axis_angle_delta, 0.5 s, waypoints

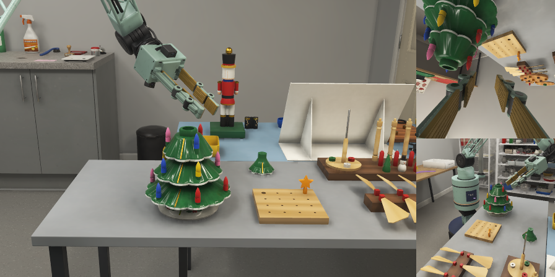R 763 -20 250, -11 -86 -50, 99 -12 -1, 46. Base. Camera -134 -677 513, 78 55 -30, 58 -81 1

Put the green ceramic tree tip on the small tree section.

position: 11.7 -2.9 -2.5; rotation: 0.75 -0.28 -0.60 37.1
base: 0.0 0.0 0.0
